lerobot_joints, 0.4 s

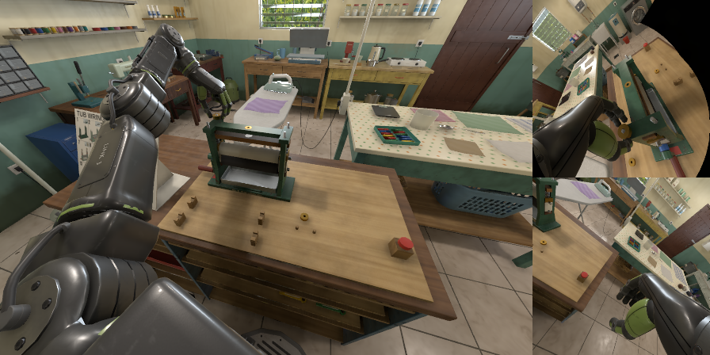R joints 139 81 -91 118 104 -93 26, 351 -328 344, 0 0 -100, 97 26 0, 34, tips 15 22 125, 21 72 125, 4 71 125, -12 72 121, -27 74 109. L joints 109 46 -83 17 113 -108 -83, 524 492 278, 0 0 -100, -43 90 0, 29, tips 16 -25 124, 24 -69 125, 6 -70 125, -10 -41 57, -22 -42 51. Torso joints 430. Base. Head 30 42. Camera 94 43 526, 64 37 -67, 50 -86 0
{"right_j1.pos": 138.6, "right_j2.pos": 81.3, "right_j3.pos": -91.3, "right_j4.pos": 118.3, "right_j5.pos": 104.1, "right_j6.pos": -93.4, "right_j7.pos": 26.1, "right_grip.pos": 36, "right_thumb_x.pos": 15.0, "right_thumb_y.pos": 22.2, "right_thumb_z.pos": 124.6, "right_index_x.pos": 21.3, "right_index_y.pos": 71.6, "right_index_z.pos": 125.3, "right_middle_x.pos": 4.0, "right_middle_y.pos": 71.1, "right_middle_z.pos": 124.9, "right_ring_x.pos": -12.2, "right_ring_y.pos": 72.0, "right_ring_z.pos": 121.4, "right_little_x.pos": -27.4, "right_little_y.pos": 74.2, "right_little_z.pos": 108.7, "left_j1.pos": 108.9, "left_j2.pos": 45.8, "left_j3.pos": -83.0, "left_j4.pos": 16.7, "left_j5.pos": 112.8, "left_j6.pos": -108.0, "left_j7.pos": -82.8, "left_grip.pos": 30, "left_thumb_x.pos": 15.7, "left_thumb_y.pos": -25.2, "left_thumb_z.pos": 124.4, "left_index_x.pos": 24.4, "left_index_y.pos": -69.3, "left_index_z.pos": 125.0, "left_middle_x.pos": 6.1, "left_middle_y.pos": -69.5, "left_middle_z.pos": 125.3, "left_ring_x.pos": -10.0, "left_ring_y.pos": -41.3, "left_ring_z.pos": 57.1, "left_little_x.pos": -21.9, "left_little_y.pos": -41.6, "left_little_z.pos": 50.9, "t1.pos": 430.1, "forward.pos": 0.0, "left.pos": 0.0, "turn_left.pos": 0.0, "pan.pos": 30.3, "tilt.pos": 42.0}

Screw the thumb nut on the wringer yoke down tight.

{"right_j1.pos": 138.7, "right_j2.pos": 81.3, "right_j3.pos": -91.3, "right_j4.pos": 118.3, "right_j5.pos": 104.2, "right_j6.pos": -93.5, "right_j7.pos": 26.1, "right_grip.pos": 35, "right_thumb_x.pos": 15.1, "right_thumb_y.pos": 22.2, "right_thumb_z.pos": 124.6, "right_index_x.pos": 21.3, "right_index_y.pos": 71.6, "right_index_z.pos": 125.2, "right_middle_x.pos": 4.1, "right_middle_y.pos": 71.2, "right_middle_z.pos": 124.9, "right_ring_x.pos": -12.1, "right_ring_y.pos": 72.1, "right_ring_z.pos": 121.4, "right_little_x.pos": -27.5, "right_little_y.pos": 74.3, "right_little_z.pos": 108.7, "left_j1.pos": 107.9, "left_j2.pos": 53.7, "left_j3.pos": -81.6, "left_j4.pos": 32.6, "left_j5.pos": 113.1, "left_j6.pos": -101.3, "left_j7.pos": -69.4, "left_grip.pos": 32, "left_thumb_x.pos": 15.1, "left_thumb_y.pos": -24.2, "left_thumb_z.pos": 124.2, "left_index_x.pos": 23.3, "left_index_y.pos": -69.3, "left_index_z.pos": 125.0, "left_middle_x.pos": 6.0, "left_middle_y.pos": -69.1, "left_middle_z.pos": 125.3, "left_ring_x.pos": -10.0, "left_ring_y.pos": -40.3, "left_ring_z.pos": 63.0, "left_little_x.pos": -21.2, "left_little_y.pos": -38.7, "left_little_z.pos": 56.7, "t1.pos": 430.1, "forward.pos": 0.0, "left.pos": 0.2, "turn_left.pos": 0.0, "pan.pos": 30.4, "tilt.pos": 42.0}
